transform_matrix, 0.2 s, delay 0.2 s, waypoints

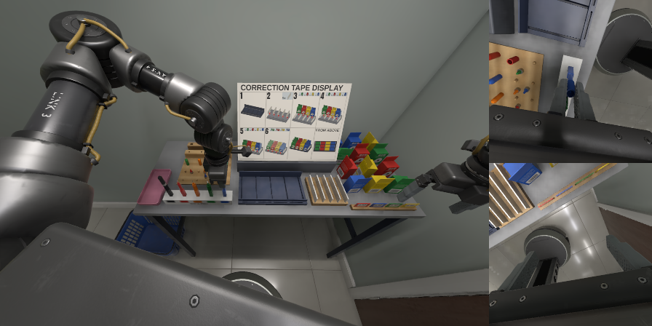R 445 -385 210, 0 0 -100, 0 -100 0, 110. L 409 180 127, 0 0 -100, -97 -26 0, 12. Camera 125 21 597, 63 18 -76, 27 -96 0
right matrix: 1.000 -0.001 0.000 0.445 -0.001 -1.000 0.000 -0.385 0.000 0.000 -1.000 0.210; gripper: 0.110
left matrix: 0.262 -0.965 0.000 0.409 -0.965 -0.262 0.000 0.180 0.000 0.000 -1.000 0.127; gripper: 0.012

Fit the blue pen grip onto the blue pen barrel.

left matrix: 0.261 -0.965 -0.002 0.409 -0.965 -0.261 -0.006 0.180 0.006 0.003 -1.000 0.110; gripper: 0.000
